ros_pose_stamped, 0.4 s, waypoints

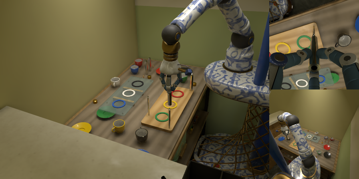R 289 474 265, 2 0 -100, 74 67 1, 11, tips 0 -13 146, 11 7 146, -12 7 146. Base. Camera -20 1330 839, 42 -74 -53, -89 -45 -7
pose: {position: {x: 0.2892, y: 0.4735, z: 0.2646}, orientation: {x: 0.404, y: 0.915, z: 0.003, w: 0.007}}
gripper: {position: 0.0108}
thumb: {thumb_x: 0.0000, thumb_y: -0.0129, thumb_z: 0.1458}
index: {index_x: 0.0112, index_y: 0.0066, index_z: 0.1456}
middle: {middle_x: -0.0122, middle_y: 0.0073, middle_z: 0.1461}
base: {forward: 0.0000, left: 0.0000, turn_left: 0.000}

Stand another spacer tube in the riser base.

pose: {position: {x: 0.2875, y: 0.4736, z: 0.1809}, orientation: {x: 0.404, y: 0.915, z: 0.004, w: 0.016}}
gripper: {position: 0.0000}
thumb: {thumb_x: -0.0010, thumb_y: 0.0041, thumb_z: 0.1368}
index: {index_x: -0.0118, index_y: -0.0024, index_z: 0.1316}
middle: {middle_x: 0.0127, middle_y: -0.0069, middle_z: 0.1286}
base: {forward: -0.0001, left: 0.0002, turn_left: 0.000}
